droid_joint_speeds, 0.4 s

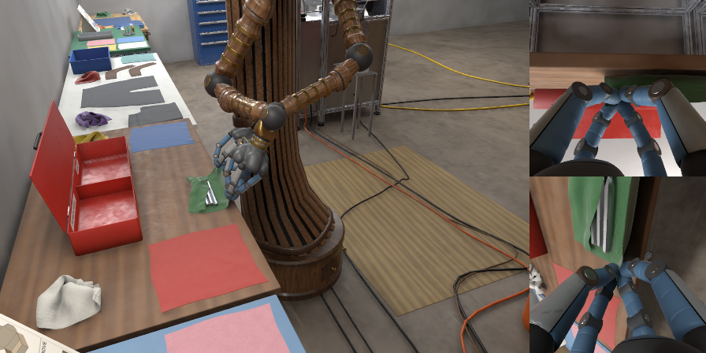R joints -10 -37 48 122 -7 -99 -41, 99 -657 898, -34 -43 -83, 92 3 -39, 0, tips 0 -10 181, 15 2 179, 3 9 183, -11 0 181. L joints -40 48 -100 76 59 -19 -55, -46 -514 898, -52 -62 -58, 81 -13 -58, 6, tips 0 15 176, 8 2 172, 0 -11 174, -10 -1 173. Torso joints 533. Base. Camera 726 -1552 1599, -42 75 -51, 88 47 -3

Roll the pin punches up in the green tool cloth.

[0.05, 0.02, 0.42, 0.03, 0.57, 0.00, -0.35, 1.00, 0.000, 0.000, 0.000, 0.003, -0.001, 0.003, 0.000, 0.000, 0.000, -0.002, -0.001, 0.002, -0.10, -0.02, 0.14, 0.02, -0.15, -0.09, 0.11, 1.00, 0.000, 0.002, 0.002, 0.002, 0.000, 0.003, 0.000, -0.003, 0.003, -0.004, 0.001, 0.003, 0.000, 0.000, 0.000, 0.000]
